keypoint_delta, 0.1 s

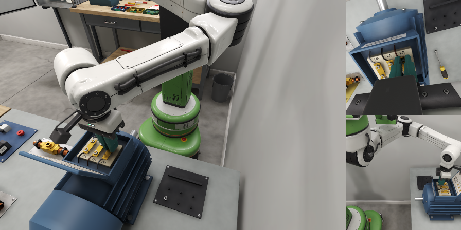R -168 406 285, 0 100 0, 93 0 -37, 9. Base. Camera 664, 0 71 70, 100 0 0

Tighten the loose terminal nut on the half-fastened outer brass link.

R500498500486501507515501496 B500500500
